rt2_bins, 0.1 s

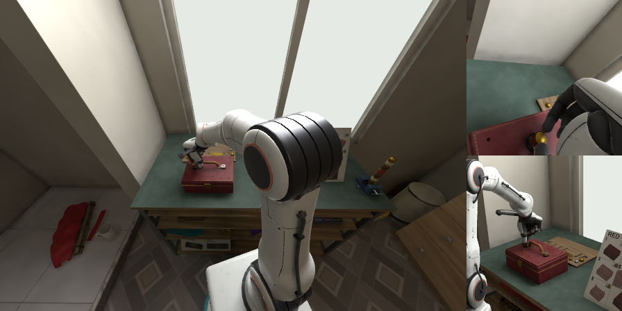R 629 149 121, 2 1 -100, 93 37 3, 10, tips 24 44 154, 26 86 157, 9 63 99, -14 59 88, -31 58 79. Base. Camera 21 132 708, 70 -22 -68, -30 -95 0

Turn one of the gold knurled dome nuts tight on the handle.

0 128 128 128 128 128 128 233 124 129 128 132 126 128 128 128 128 128 128 128 128 128 128 128 128 128
